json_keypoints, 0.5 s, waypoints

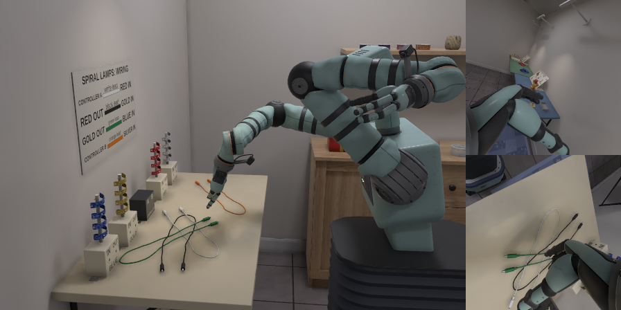R 575 -99 132, 35 -66 -67, 21 75 -63, 60, tips 13 -11 103, 13 87 104, 5 36 63. L 220 381 507, 95 -5 -30, -4 -100 4, 81, tips 13 10 103, 18 -89 104, 3 -89 105. Base. Camera 359 1229 659, 11 -95 -28, -99 -11 0
{"right": {"points": [533.3, -19.8, 212.6, 566.9, -128.5, 157.4, 583.8, -68.6, 107.4], "thumb": [12.7, -10.6, 103.2], "index": [12.8, 87.5, 104.4], "middle": [4.9, 36.4, 62.8]}, "left": {"points": [105.5, 386.7, 543.5, 217.8, 330.8, 509.2, 221.6, 431.2, 505.2], "thumb": [12.7, 10.3, 103.3], "index": [17.8, -89.0, 104.3], "middle": [3.4, -89.5, 105.3]}, "base": [0.0, 0.0, 0.000]}

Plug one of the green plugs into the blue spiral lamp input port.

{"right": {"points": [585.1, -26.3, 190.9, 523.3, -126.1, 143.8, 582.8, -107.1, 93.6], "thumb": [12.6, -10.3, 103.3], "index": [13.2, 89.0, 104.2], "middle": [4.8, 36.4, 63.5]}, "left": {"points": [105.5, 387.0, 543.5, 217.7, 331.0, 508.9, 221.6, 431.4, 505.0], "thumb": [12.7, 10.2, 103.3]}}
